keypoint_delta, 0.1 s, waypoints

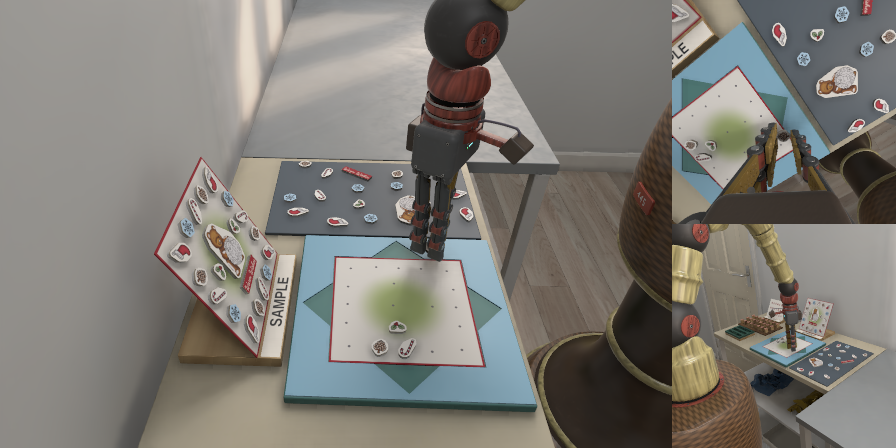R 134 439 520, 1 100 0, 57 0 82, 21. Camera 495, 0 63 78, 100 0 0

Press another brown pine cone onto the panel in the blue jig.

R489506488508500500488500500
